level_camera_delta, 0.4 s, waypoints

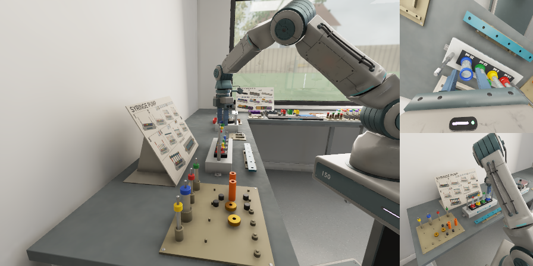R 107 190 892, 1 100 0, 40 -1 -92, 43. Camera 338, 0 26 96, 100 1 0

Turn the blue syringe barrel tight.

R500500500499398501500
